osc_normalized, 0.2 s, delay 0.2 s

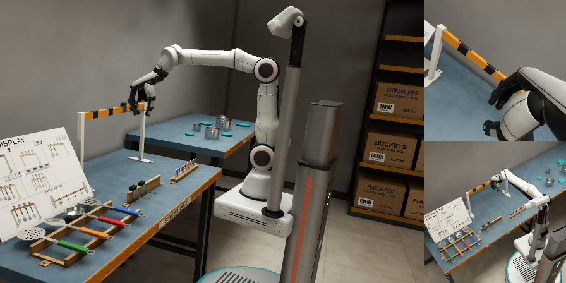R 618 138 319, -1 -4 -100, 99 15 -1, 36, tips 21 38 177, 34 95 178, 9 95 178, -14 57 94, -31 55 85. Base. Camera -424 1429 595, 45 -86 -23, -87 -48 10

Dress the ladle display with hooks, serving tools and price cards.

[-0.167, 0.192, -0.168, 0.008, -0.009, 0.011, 0.48, 0.000, 0.000, 0.000, 0.000, 0.000, 0.000, 0.000, 0.000, 0.000, 0.000, 0.000, 0.000, 0.000, 0.000, 0.000, 0.000, 0.000, 0.000]
